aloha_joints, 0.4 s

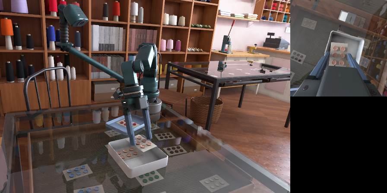R joints 34 53 52 18 62 -55, 378 -227 66, 35 9 -93, 25 -97 0, 59. Camera 936 -536 426, -83 46 -32, 46 88 8
[0.596, 0.929, 0.905, 0.310, 1.080, -0.967, 0.74]

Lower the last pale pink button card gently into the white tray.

[0.637, 0.945, 0.900, 0.285, 1.029, -0.841, 0.70]
